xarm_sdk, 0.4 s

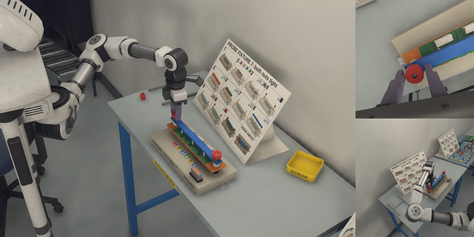R 660 -43 117, 0 0 -100, -6 -100 0, 38. Base. Camera 178 -1259 1097, 30 74 -61, 93 -37 0
arm.set_servo_cartesian([659.7, -42.6, 116.8, -179.9, 0.1, -3.5])
arm.set_gripper_position(294)
base.move(0.0, 0.0, 0.0)

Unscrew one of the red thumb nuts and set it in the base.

arm.set_servo_cartesian([659.9, -42.3, 116.7, -179.9, 0.1, -60.8])
